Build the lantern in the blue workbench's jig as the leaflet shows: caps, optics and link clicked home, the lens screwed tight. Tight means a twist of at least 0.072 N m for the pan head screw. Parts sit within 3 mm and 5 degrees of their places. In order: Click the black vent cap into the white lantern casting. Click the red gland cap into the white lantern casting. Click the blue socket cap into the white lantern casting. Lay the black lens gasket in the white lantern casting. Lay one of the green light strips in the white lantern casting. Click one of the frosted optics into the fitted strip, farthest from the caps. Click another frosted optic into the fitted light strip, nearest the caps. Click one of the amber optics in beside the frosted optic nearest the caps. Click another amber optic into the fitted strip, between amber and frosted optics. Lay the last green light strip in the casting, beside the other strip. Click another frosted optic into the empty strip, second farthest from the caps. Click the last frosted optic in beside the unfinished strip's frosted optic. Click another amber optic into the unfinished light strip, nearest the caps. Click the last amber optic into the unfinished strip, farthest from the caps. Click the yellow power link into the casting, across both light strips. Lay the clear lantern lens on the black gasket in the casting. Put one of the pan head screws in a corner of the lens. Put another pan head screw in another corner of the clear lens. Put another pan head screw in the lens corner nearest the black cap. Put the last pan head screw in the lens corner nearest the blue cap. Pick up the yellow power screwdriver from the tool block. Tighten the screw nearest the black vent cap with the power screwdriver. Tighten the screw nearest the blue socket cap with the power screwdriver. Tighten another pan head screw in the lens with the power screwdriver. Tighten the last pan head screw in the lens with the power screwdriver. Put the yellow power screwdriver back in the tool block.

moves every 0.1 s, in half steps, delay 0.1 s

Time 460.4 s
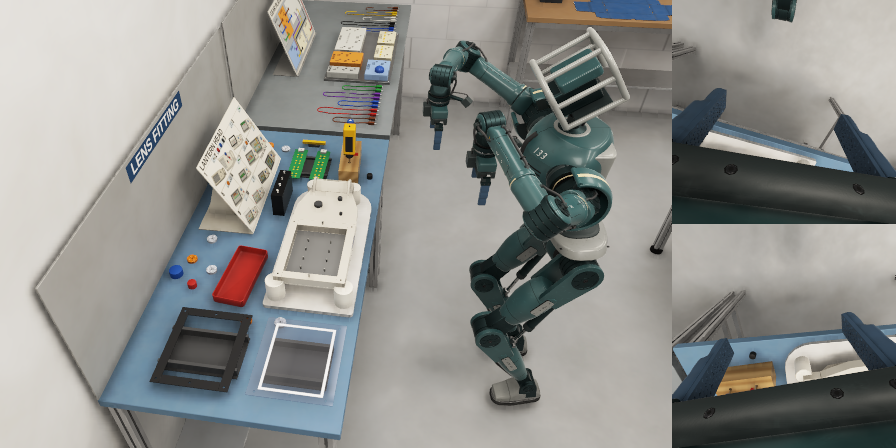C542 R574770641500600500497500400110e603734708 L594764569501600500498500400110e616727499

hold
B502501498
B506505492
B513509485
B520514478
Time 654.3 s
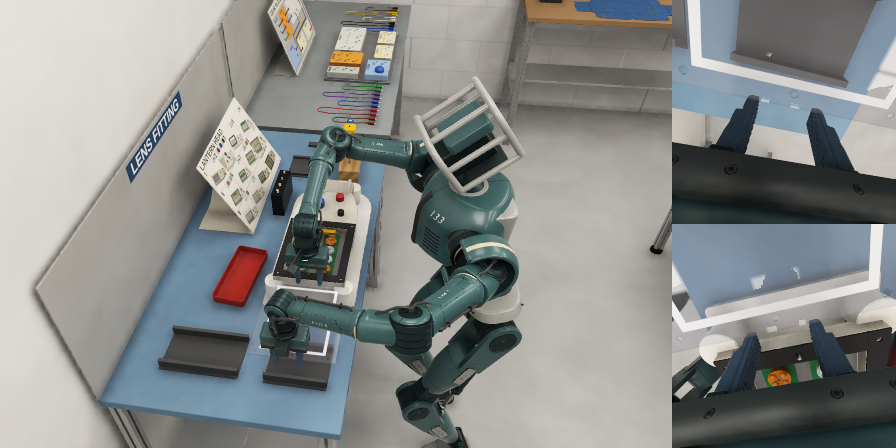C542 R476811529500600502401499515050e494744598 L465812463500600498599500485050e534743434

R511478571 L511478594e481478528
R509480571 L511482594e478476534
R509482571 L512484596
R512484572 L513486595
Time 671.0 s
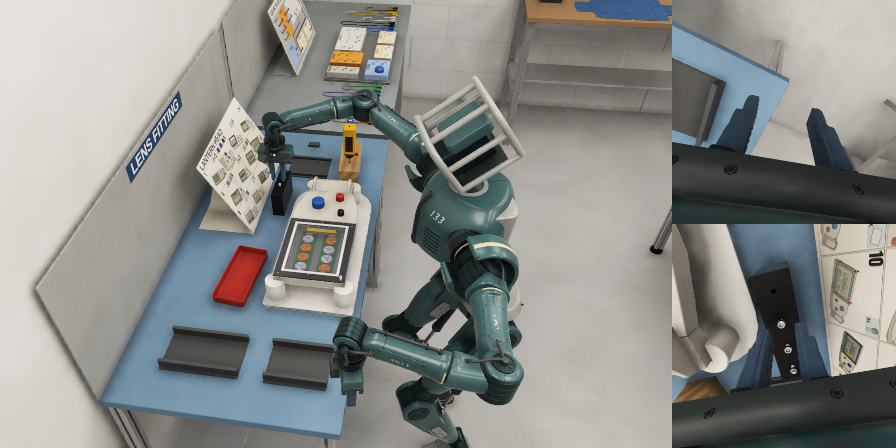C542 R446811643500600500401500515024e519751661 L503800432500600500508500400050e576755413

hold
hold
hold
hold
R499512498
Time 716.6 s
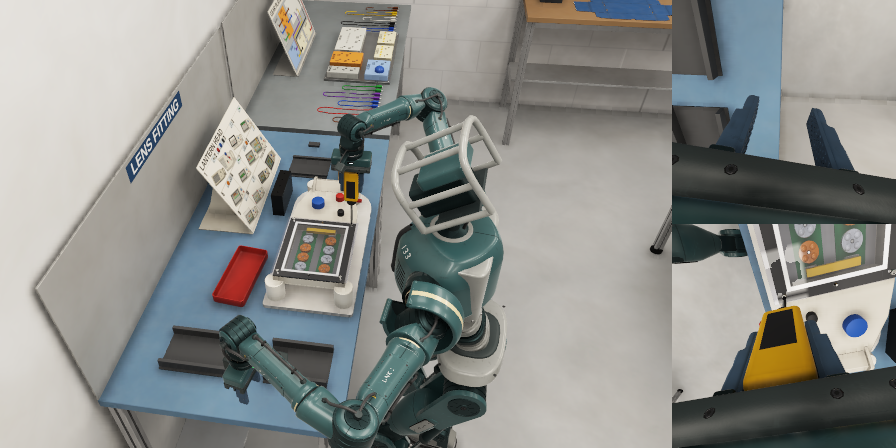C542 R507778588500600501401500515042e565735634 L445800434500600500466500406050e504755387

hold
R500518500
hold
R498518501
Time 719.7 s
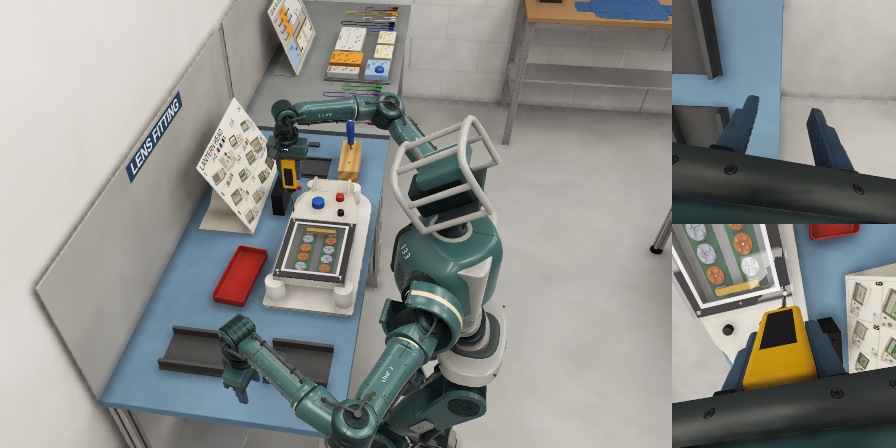C542 R461771595500600501401500515042e533728615 L445800434500600500466500406050e504755387

hold
hold
hold
R500512500
R502522499
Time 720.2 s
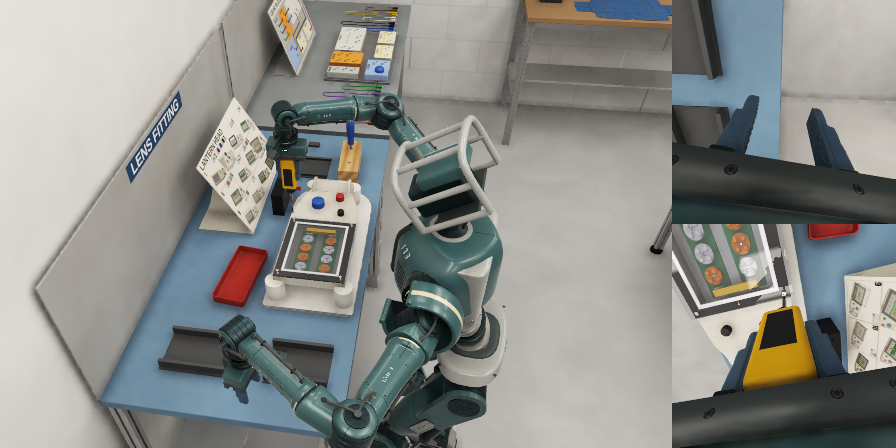C542 R461771595500600501401500515042e532728615 L445800434500600500466500406050e504755387

R502516499
R500506500
R500508500
R500514500
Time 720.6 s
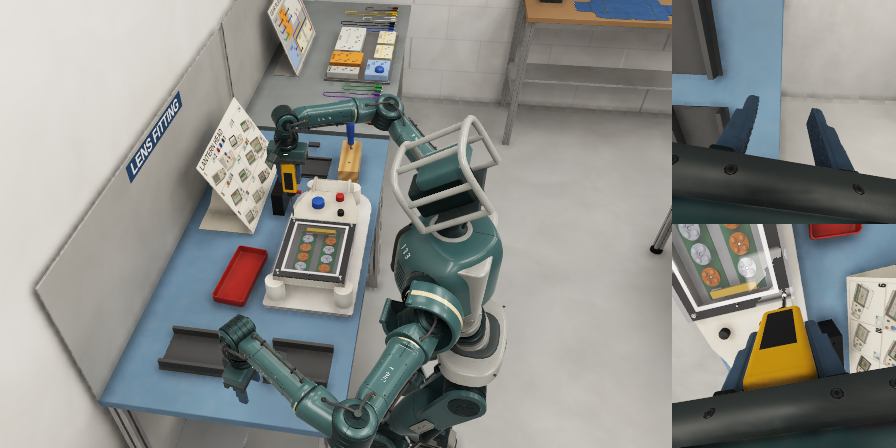C542 R461775595500600501401500515042e532730616 L445800434500600500466500406050e504755387

R500514500
R502512499
R500516500
R500520500
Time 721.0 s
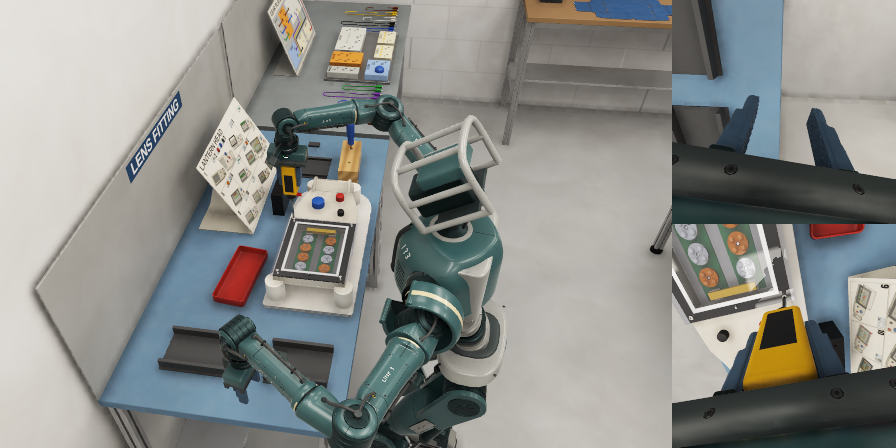C542 R461777595500600501401500515042e532731617 L445800434500600500466500406050e504755387

R498522501499500498500
hold
hold
hold
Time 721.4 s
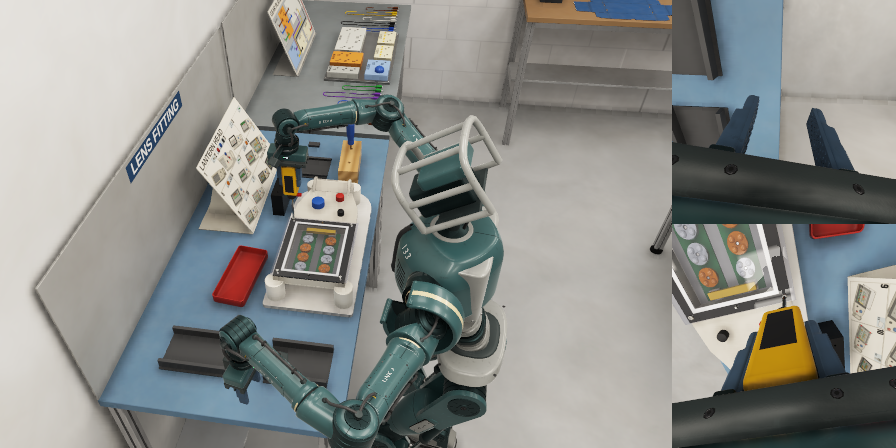C542 R461777595500600502401499515042e532731617 L445800434500600500466500406050e504755387

hold
hold
hold
hold
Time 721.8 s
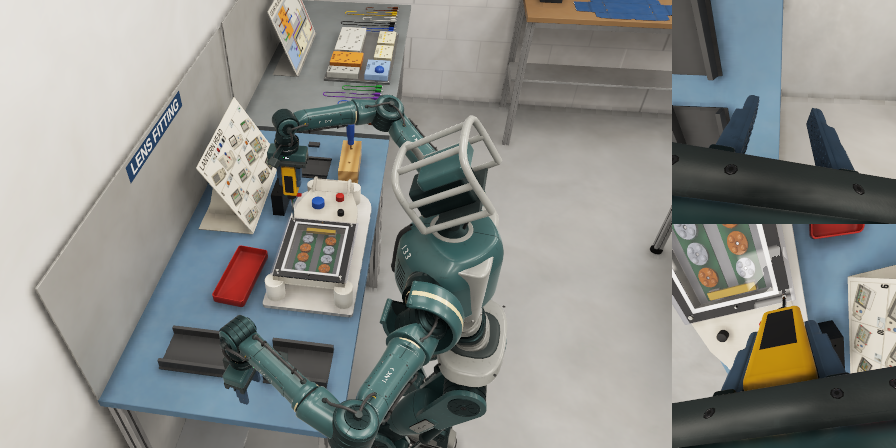C542 R461777595500600502401499515042e532731617 L445800434500600500466500406050e504755387

R499522503
hold
hold
hold
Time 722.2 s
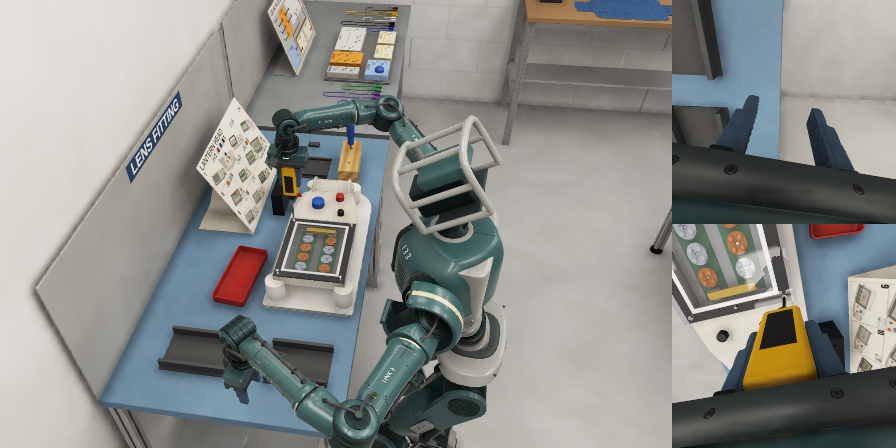C542 R461778595500600502401499515042e532731617 L445800434500600500466500406050e504755387

hold
hold
hold
hold
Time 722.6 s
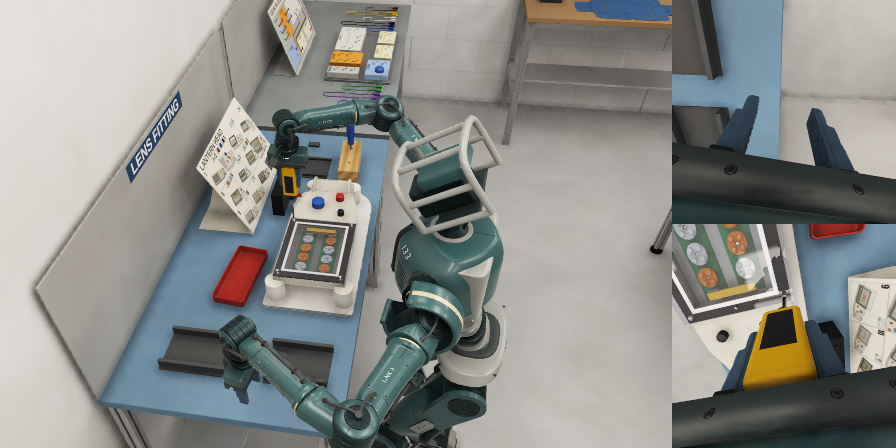C542 R461778595500600502401499515042e532731617 L445800434500600500466500406050e504755387

hold
R500518500
hold
hold
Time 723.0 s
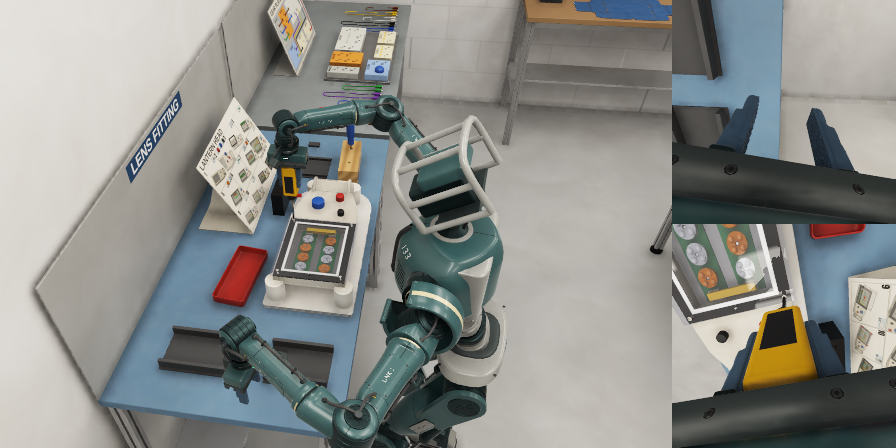C542 R461778595500600502401499515042e532731617 L445800434500600500466500406050e504755387

R499518503
hold
hold
hold
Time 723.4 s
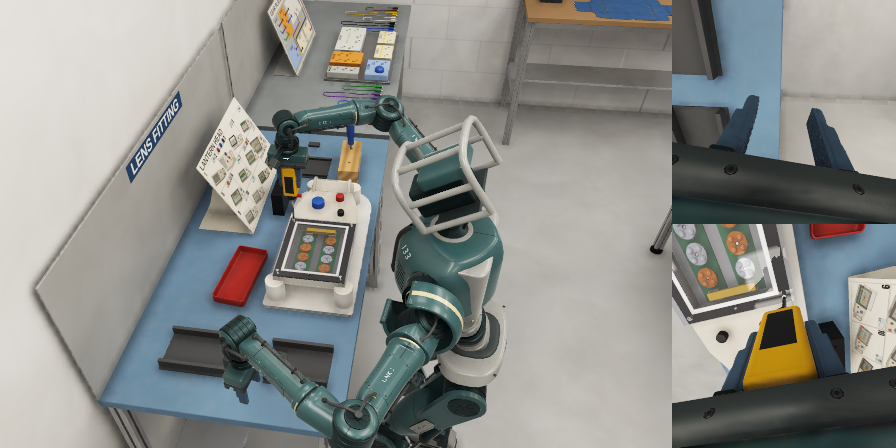C542 R461778595500600502401499515042e532731617 L445800434500600500466500406050e504755387

R498518501
hold
hold
R501518502
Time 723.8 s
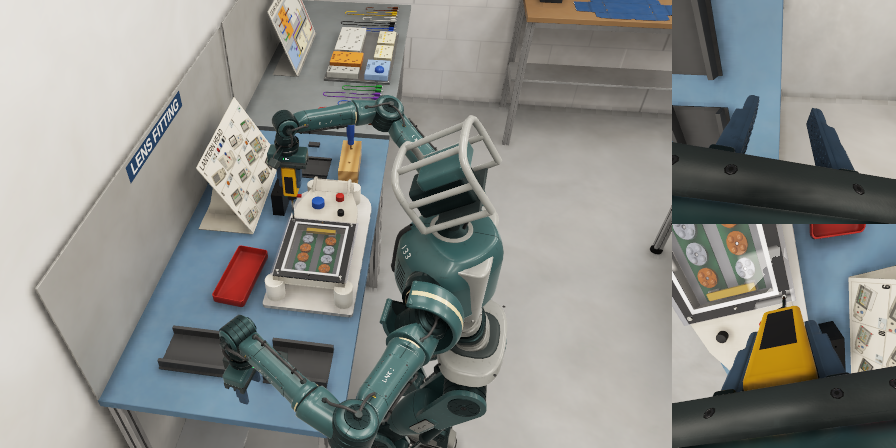C542 R461778595500600502401500515042e532731617 L445800434500600500466500406050e504755387

hold
hold
hold
hold
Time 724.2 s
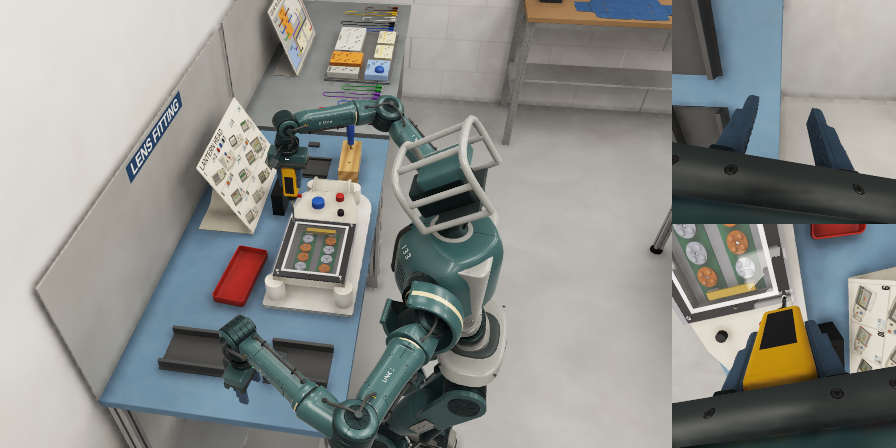C542 R461778595500600502401499514042e532731617 L445800434500600500466500406050e504755387

hold
R499518503
hold
hold
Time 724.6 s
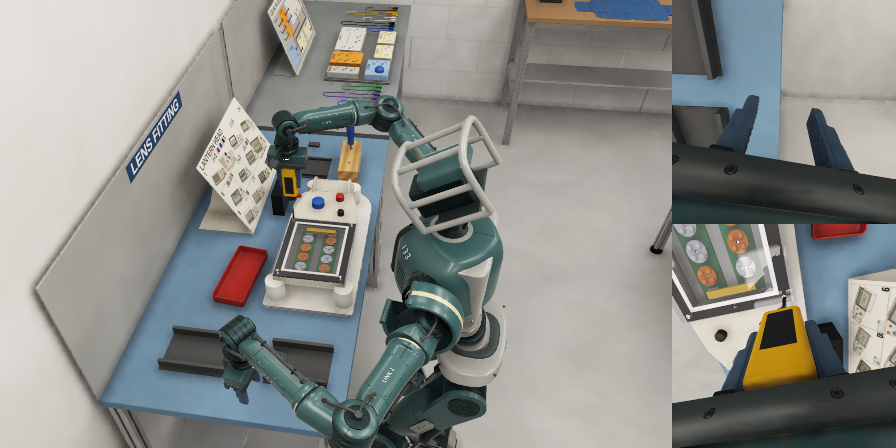C542 R461778595500600502401500513042e532731617 L445800434500600500466500406050e504755387

hold
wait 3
R500510500
R500504500
R500502500500502500500
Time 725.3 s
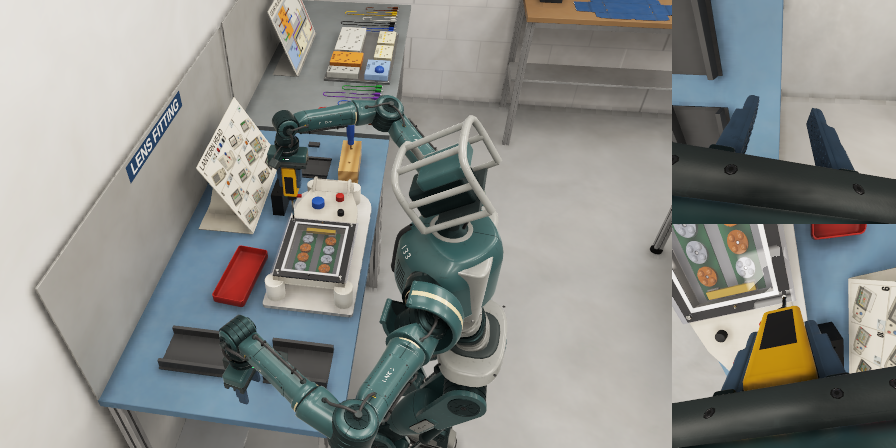C542 R461778595500600502401500513042e532731617 L445800434500600500466500406050e504755387

R500498500500500500500
R500484500
R500468494
R495454463
R490452427e476470458
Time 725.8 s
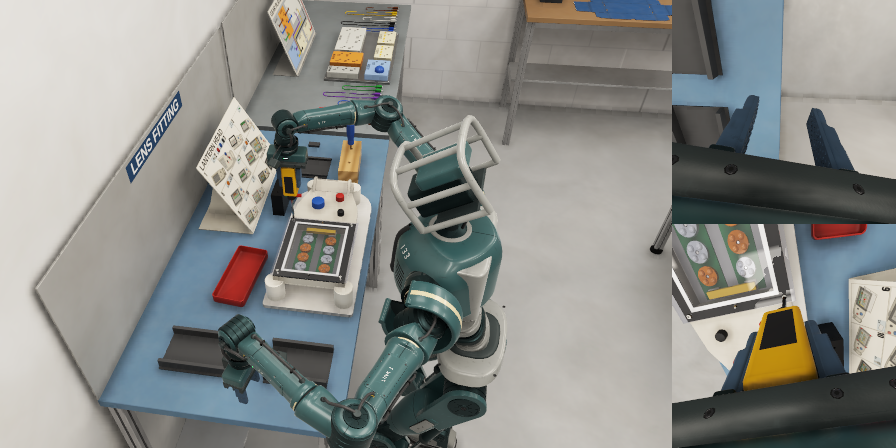C542 R461777595500600501401500513042e532731617 L445800435500600500466500406050e504755387

R485474407e469474450
R483482402e466480447
R483484402500502500500e464486443
R484488399e463488439
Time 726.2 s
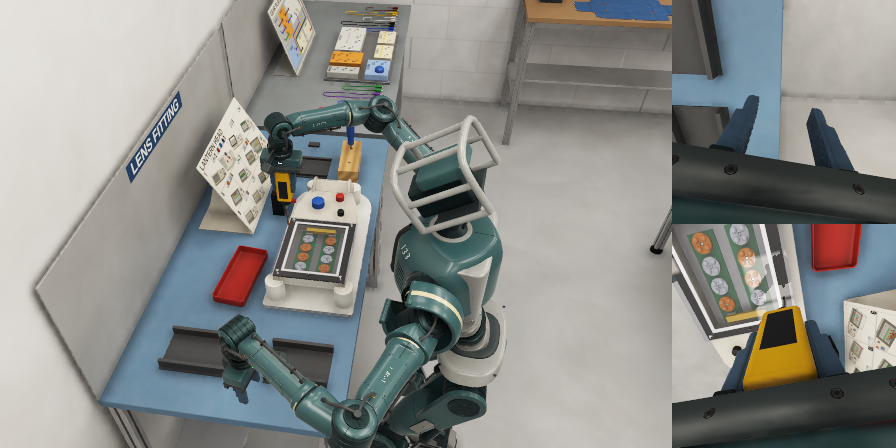C542 R458769576500600502401500514042e526725606 L445800434500600500466500406050e504755387

R484492399497502499500e464492436
R484494399e467494433
R484498404
R486504414
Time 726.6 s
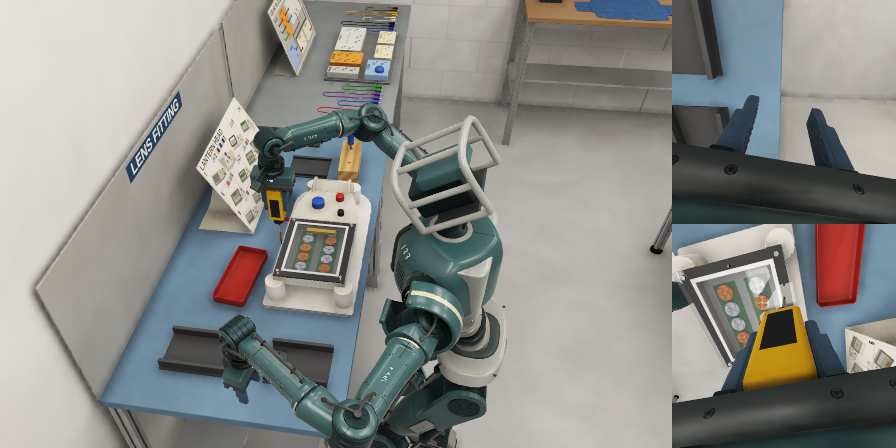C542 R454767553501600501401501515042e517723592 L445800434500600500466500406050e504755387

R491516440
R495522468
R498516490
R501504497
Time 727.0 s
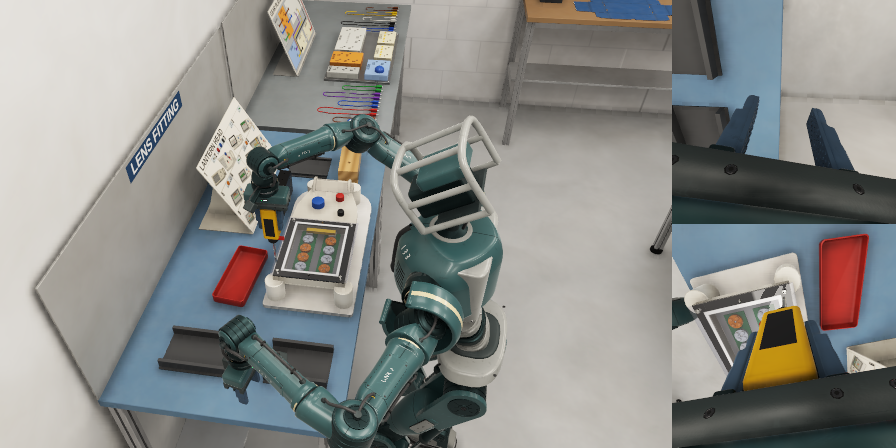C542 R452771539501600501401501515042e513725582 L445800434500600500466500406050e504755387

hold
hold
hold
R499510503
R499520503
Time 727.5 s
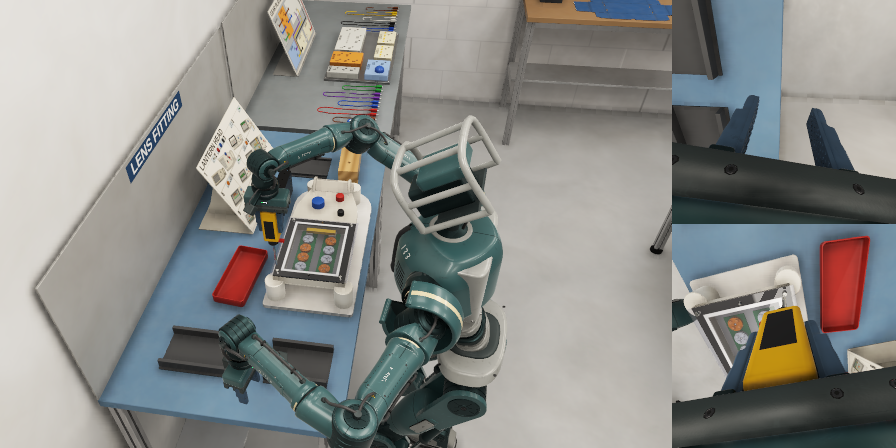C542 R452771539501600501401501515042e513725582 L445800434500600500466500406050e504755387

R499516503
R500506500
R502506499
R502512499
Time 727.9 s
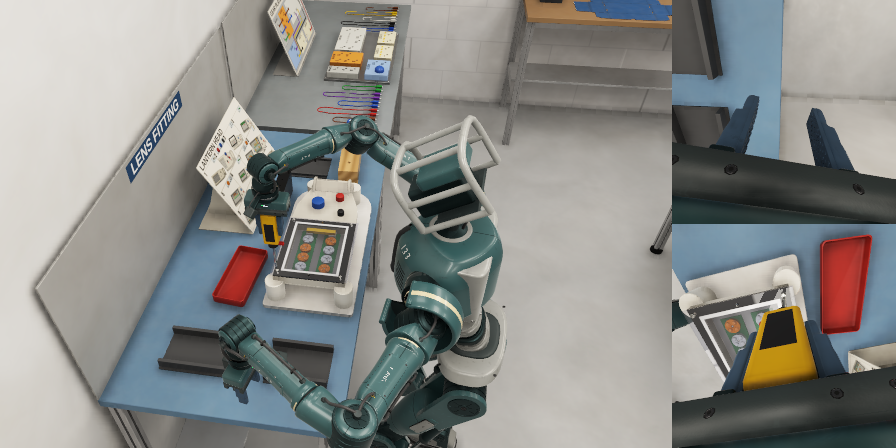C542 R452775540501600501401500515042e512726583 L445800434500600500466500406050e504755387

R500516500
R500516500
R500512500
R500518500
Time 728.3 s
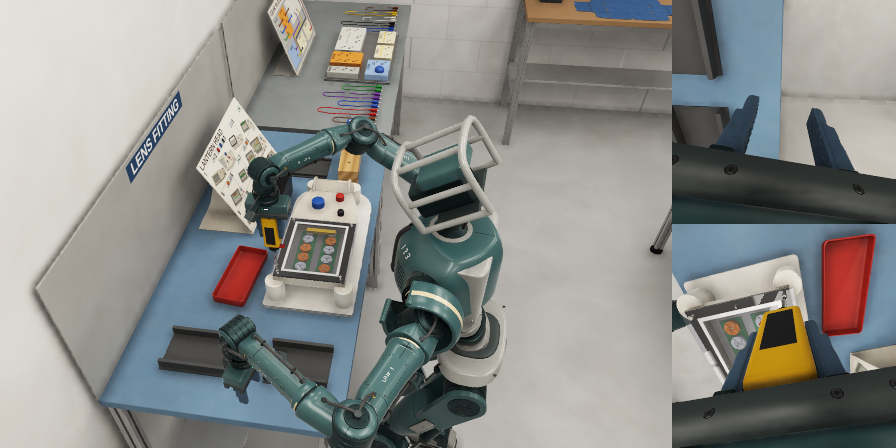C542 R452777539501600501401500515042e512727584 L445800434500600500466500406050e504755387

R498520501
hold
hold
hold
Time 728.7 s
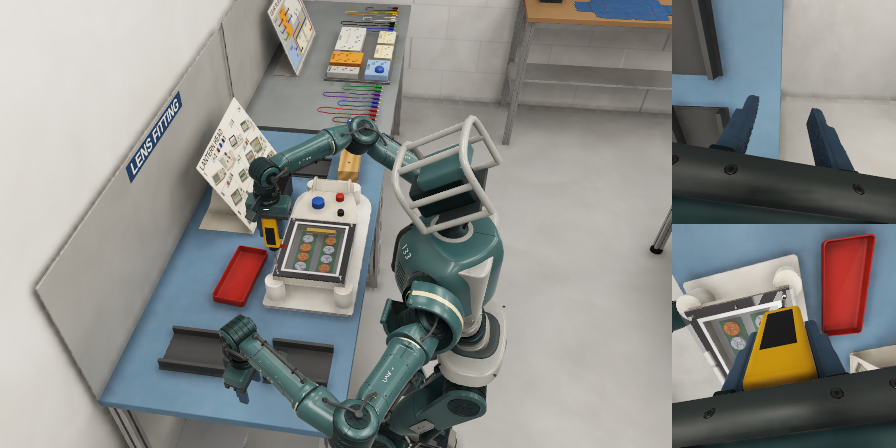C542 R452777539500600501401500515042e512727584 L445800434500600500466500406050e504755387

hold
hold
hold
hold
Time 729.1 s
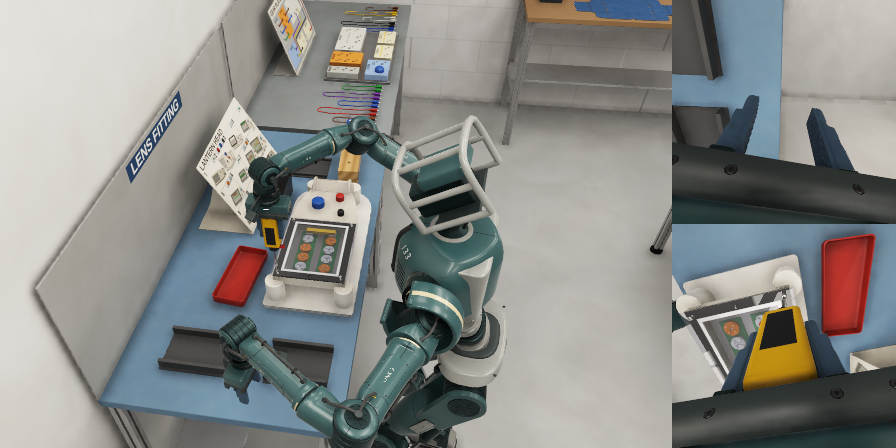C542 R452778539500600501401500515042e512727584 L445800434500600500466500406050e504755387

hold
R498518501
hold
R498518501
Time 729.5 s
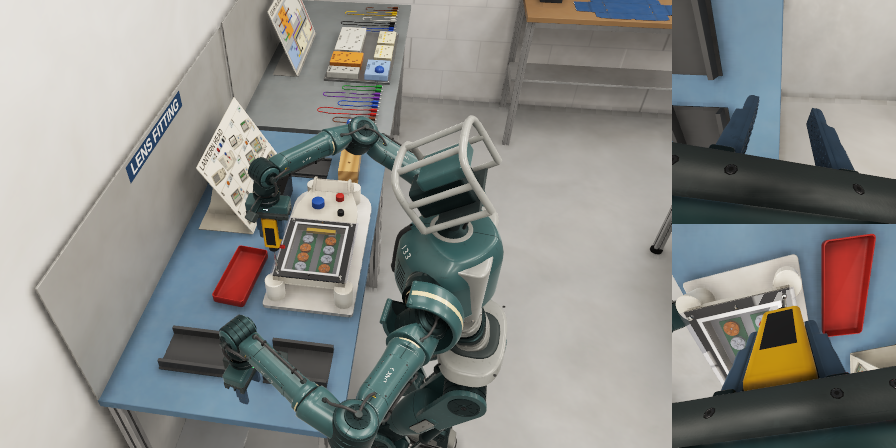C542 R452778539500600501401500515042e512727584 L445800434500600500466500406050e504755387

hold
hold
R498518501
hold
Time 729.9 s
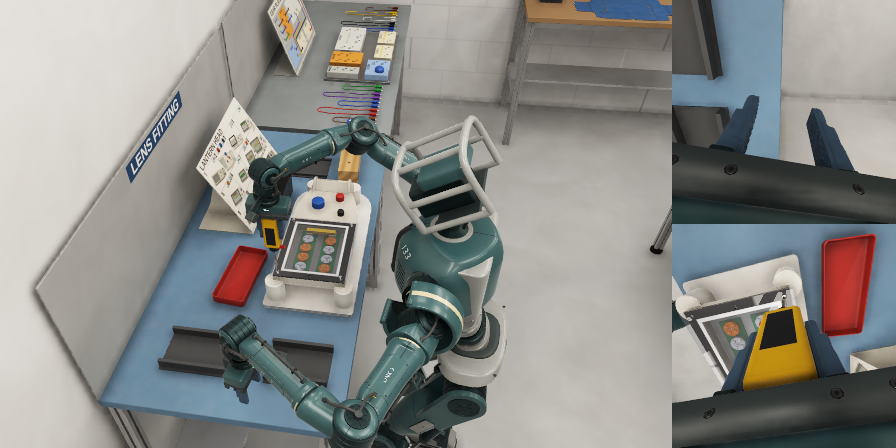C542 R452778539500600501401500515042e512727584 L445800434500600500466500406050e504755387

hold
hold
hold
hold
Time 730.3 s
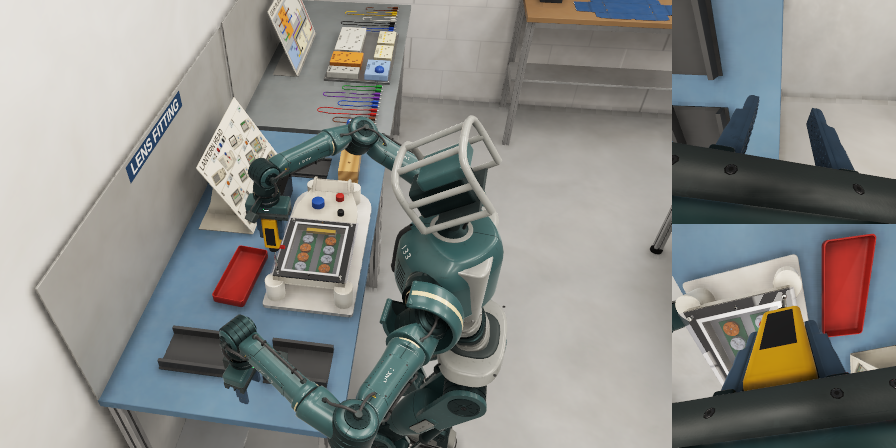C542 R452778539500600501401500515042e512727584 L445800434500600500466500406050e504755387

R500518500
hold
hold
hold
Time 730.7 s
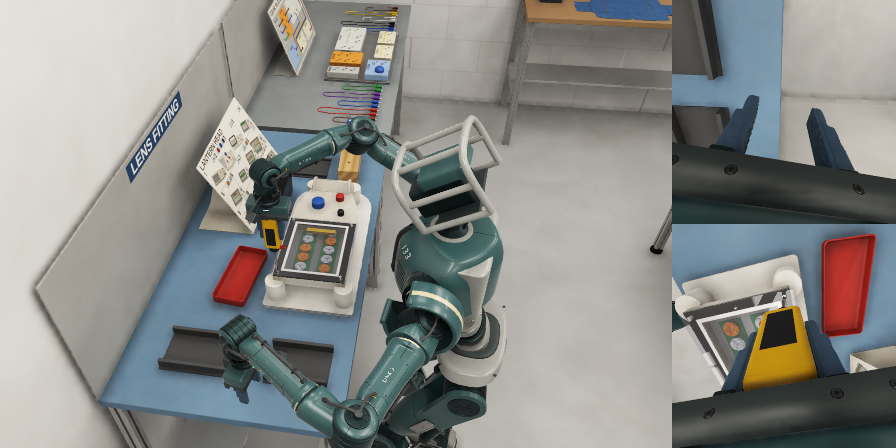C542 R452778539500600501401500515042e512727584 L445800434500600500466500406050e504755387

hold
hold
hold
R498516501
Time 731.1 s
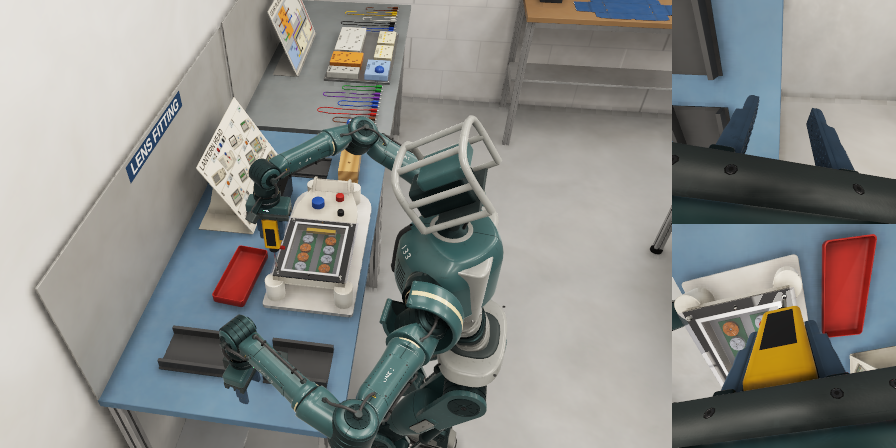C542 R452779539500600501401500514042e512728584 L445800434500600500466500406050e504755387

hold
hold
hold
hold
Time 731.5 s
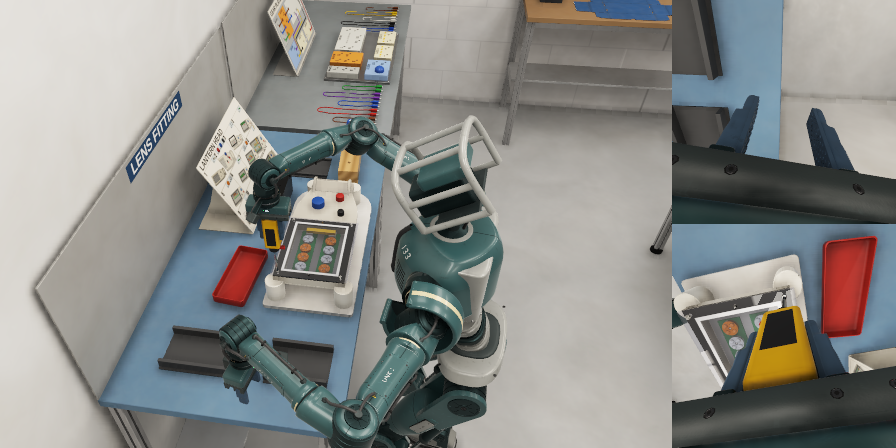C542 R452779539501600501401500513042e511728584 L445800434500600500466500406050e504755387

hold
R498510501
R500504500
R500502500500504500500
R500500500500500500500
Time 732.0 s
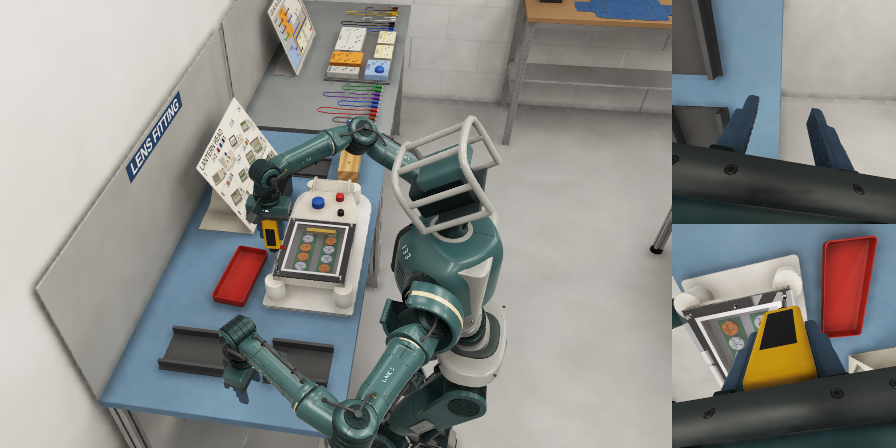C542 R452779539500600501401500513042e512728584 L445800434500600500466500406050e504755387

R500486500
R506470500
R537452495
R572452487e537456525
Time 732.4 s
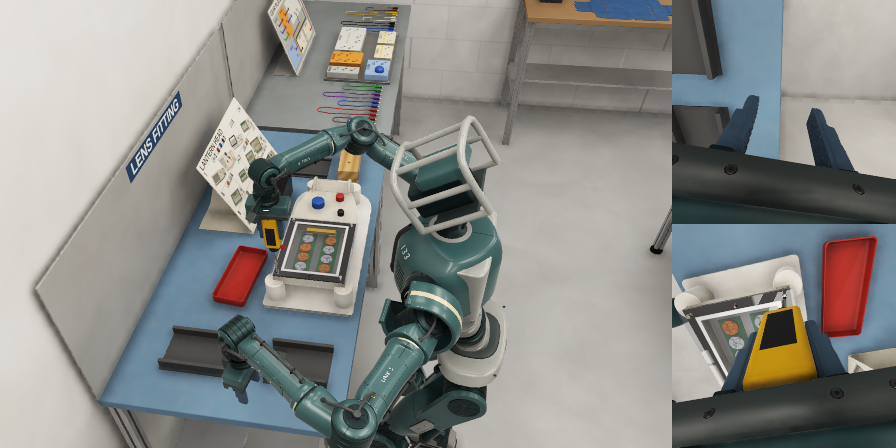C542 R452777540501600501401500513042e512727584 L445800434500600500466500406050e504755387

R592468483500502500500e545456535
R600478483e547464536
R603486484e545470535
R605488483499502498500e543472529
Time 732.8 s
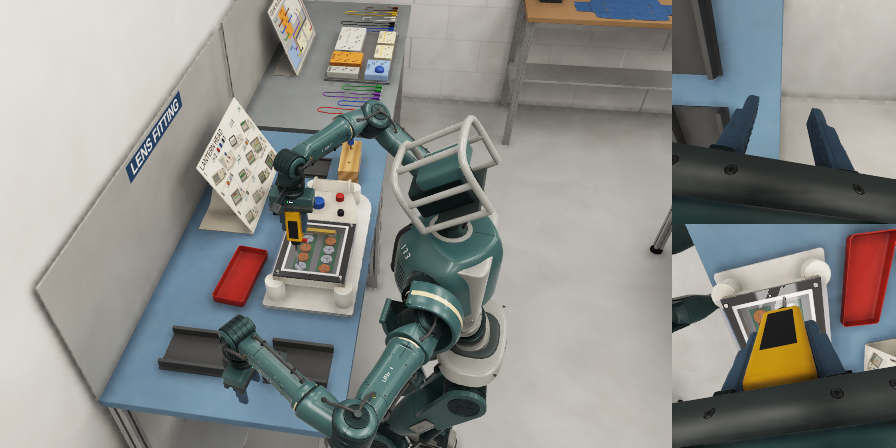C542 R471769536500600501401499514042e522718591 L445800434500600500466500406050e504755387

R600494483e539476524
R591502486e535482519
R564514489
R536524493
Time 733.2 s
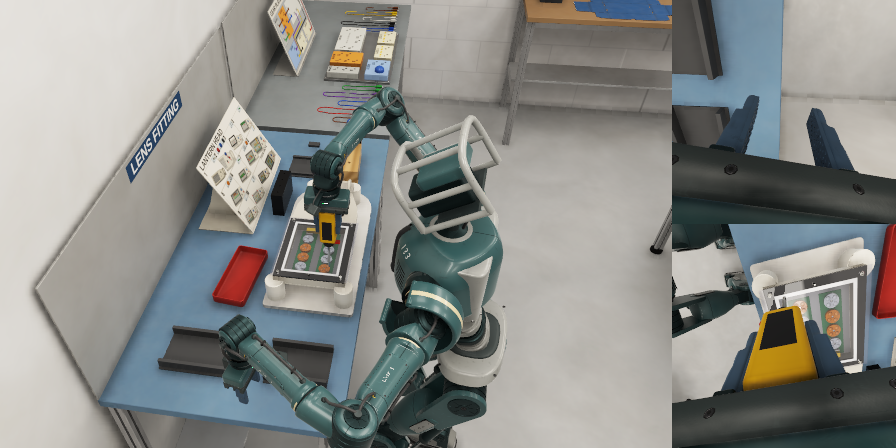C542 R493768533500600501401500515042e531712598 L445800434500600500466500406050e504755387

R514518497
hold
hold
hold
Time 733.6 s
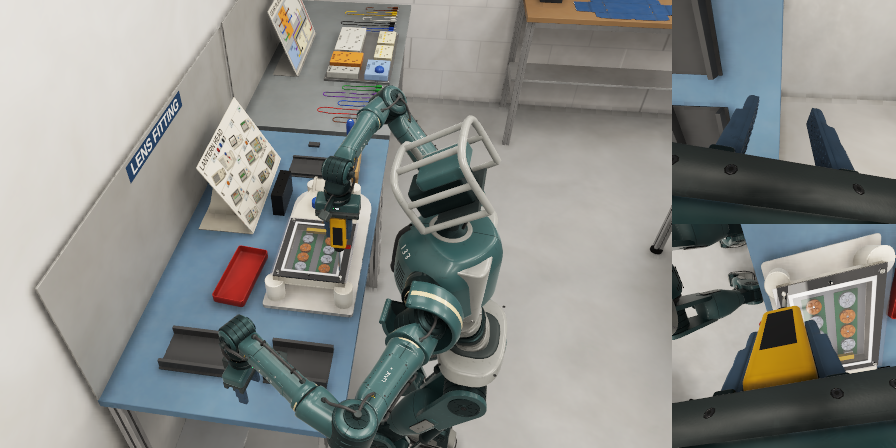C542 R498771532500600501401500515042e531712599 L445800434500600500466500406050e504755387

R502512499
R503522501
R503516501
R500504500
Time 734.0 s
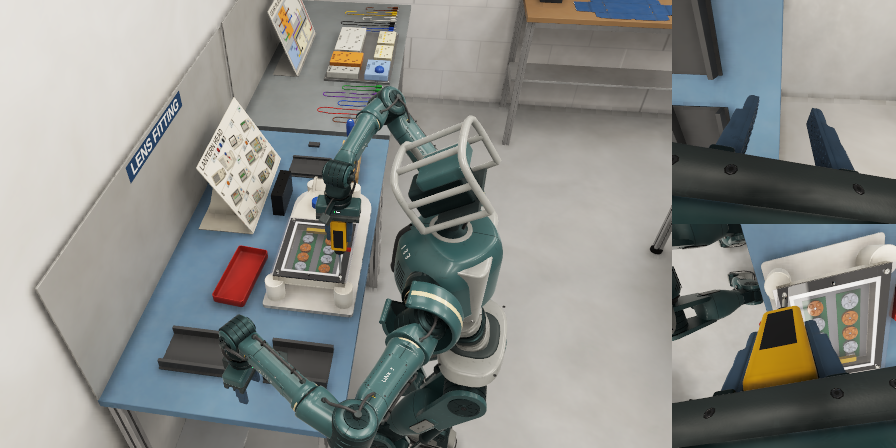C542 R498774532501600501401500515042e531713599 L445800434500600500466500406050e504755387

R500506500
R500514500
R500516500
R500514500
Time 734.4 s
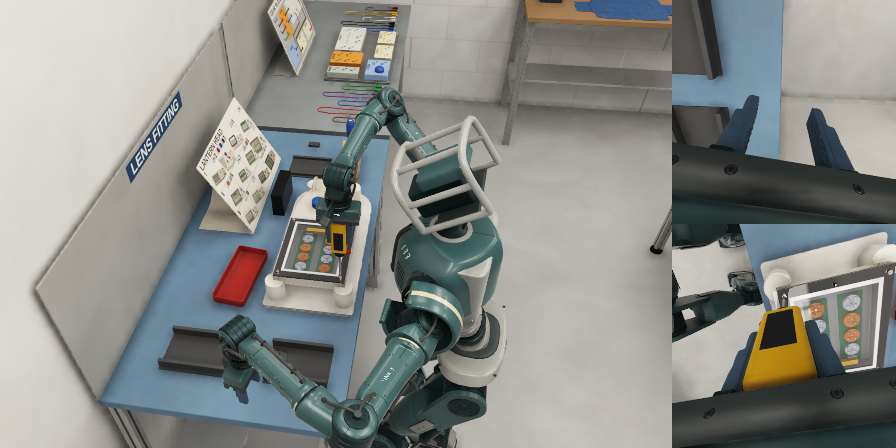C542 R498777532500600501401500515042e530714599 L445800434500600500466500406050e504755387

R500512500
R500518500
R500518500
hold
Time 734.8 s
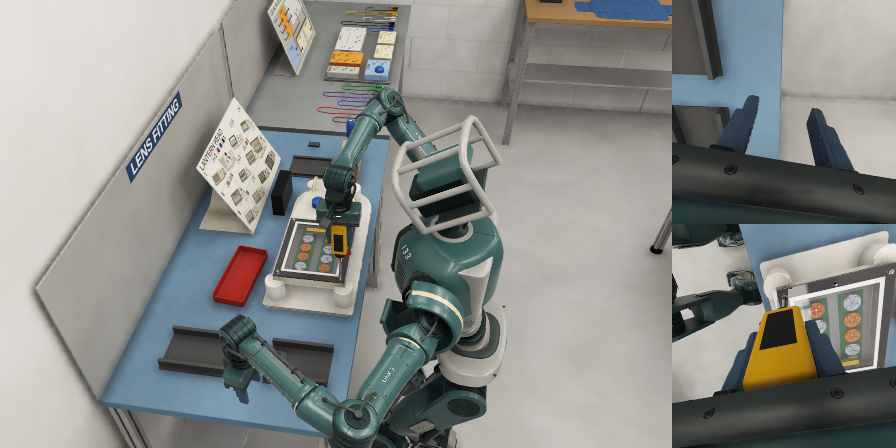C542 R498778532500600502401500515042e530714599 L445800434500600500466500406050e504755387

hold
R500518500
hold
R500518500
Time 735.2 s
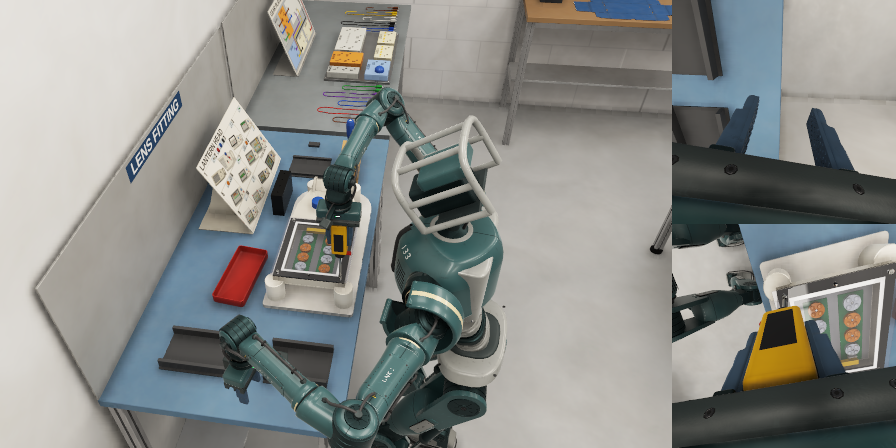C542 R498778532500600502401500515042e530714599 L445800434500600500466500406050e504755387

hold
R500518500
hold
R500518500
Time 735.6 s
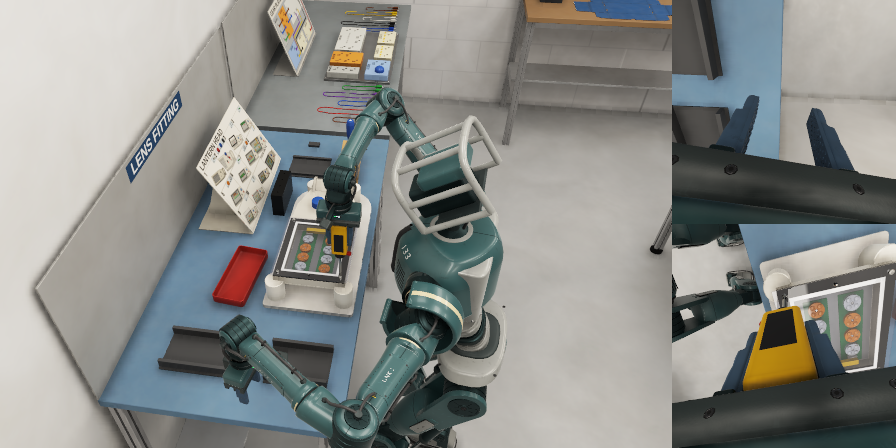C542 R498778532500600502401500515042e530714599 L445800434500600500466500406050e504755387

hold
hold
hold
R500518500
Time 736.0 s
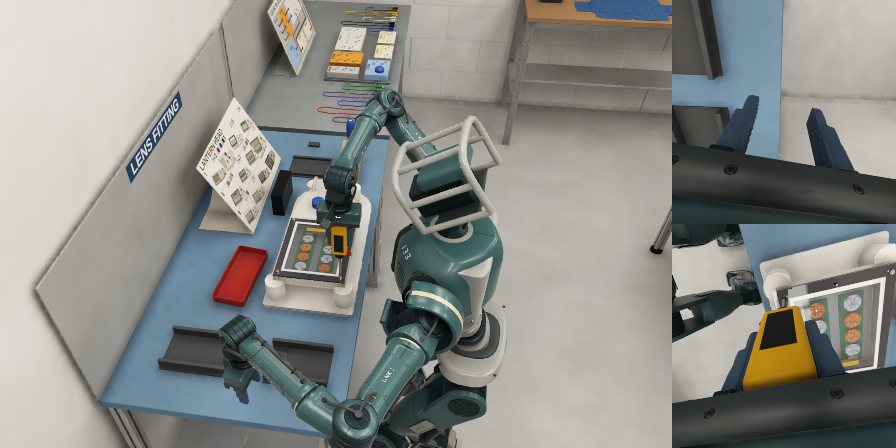C542 R498778532500600502401500515042e530714599 L445800434500600500466500406050e504755387

hold
hold
hold
hold
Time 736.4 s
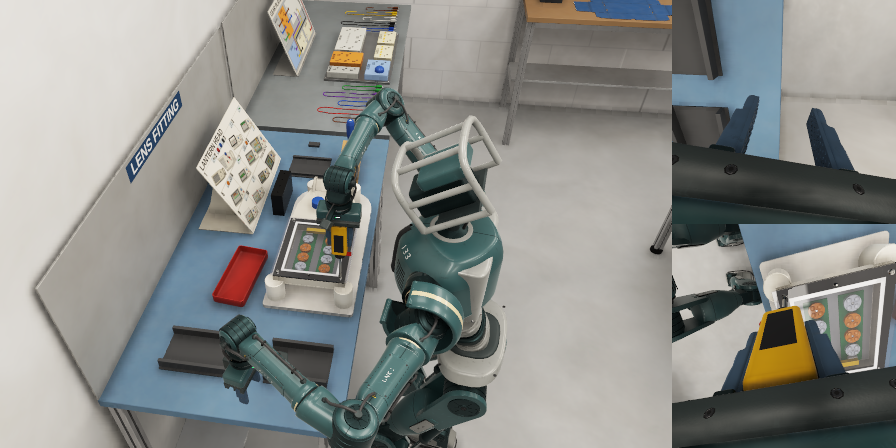C542 R498778532500600502401500515042e529715599 L445800434500600500466500406050e504755387

hold
hold
R500516500
hold
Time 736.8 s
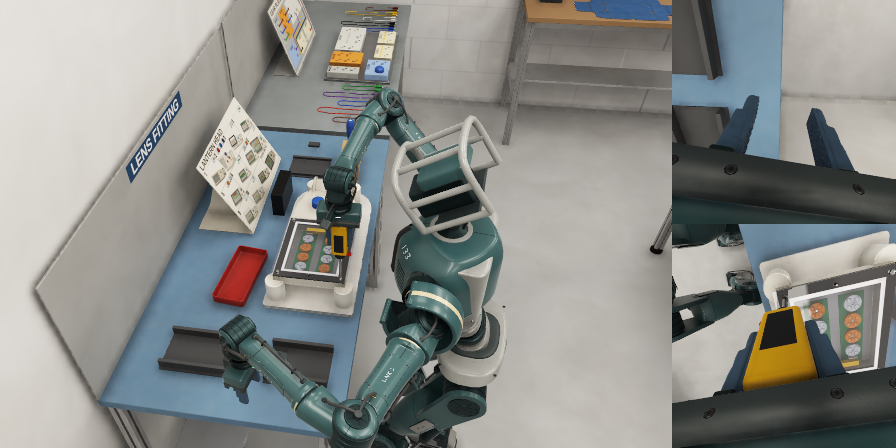C542 R498778532500600502401500515042e529715599 L445800434500600500466500406050e504755387

R500516500
hold
hold
hold
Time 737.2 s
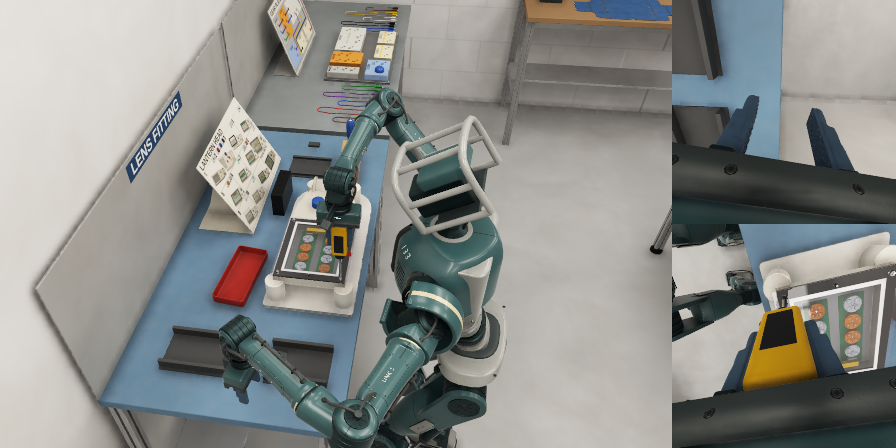C542 R498779532500600502401500514042e529715599 L445800434500600500466500406050e504755387

hold
hold
R500516500
hold
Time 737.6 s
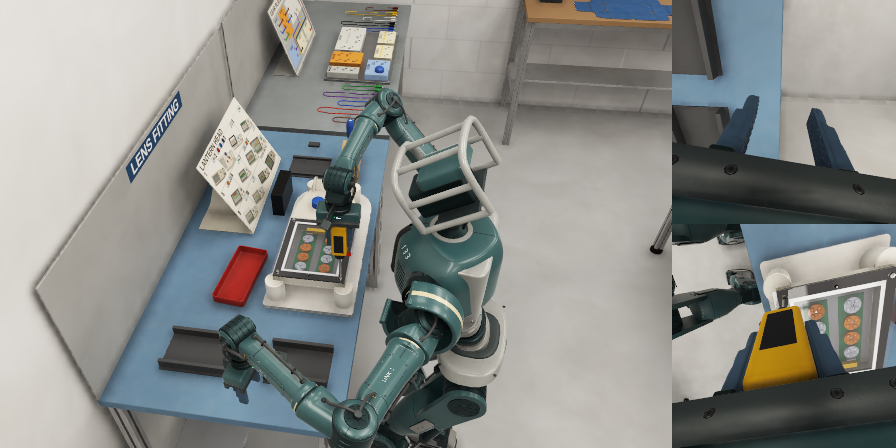C542 R498779532500600502401500513042e529715599 L445800434500600500466500406050e504755387

hold
R500508500
R500504500
R500502500500502500500
R500498500500500500500
R500484500
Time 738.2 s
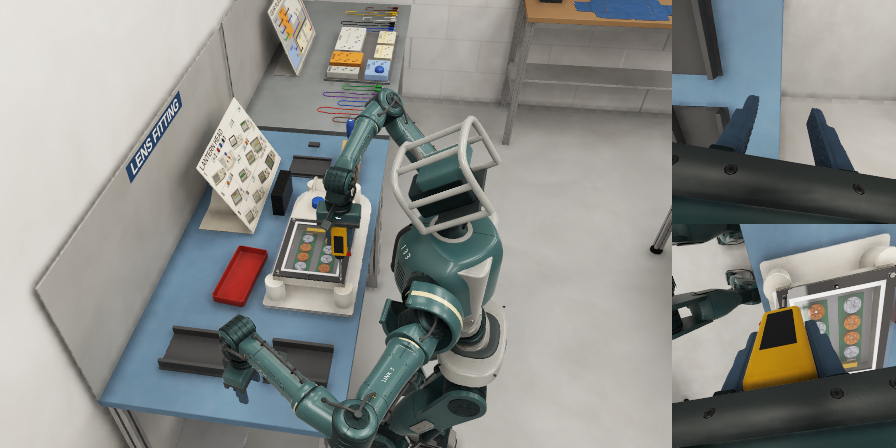C542 R498779532500600502401500513042e529715599 L445800434500600500466500406050e504755387

R500468506
R504456539e531490527
R506468574e545502554
R506478598e553518568
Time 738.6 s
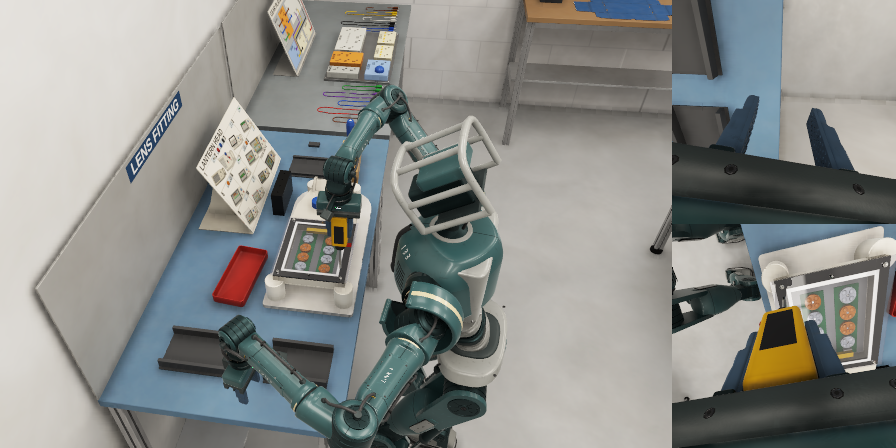C542 R499773538500600502401500513042e532714602 L445800434500600500466500406050e504755387

R506482604e555526569
R507486602502498499500e555528563
R506486604e555532559
R506488604e553536553
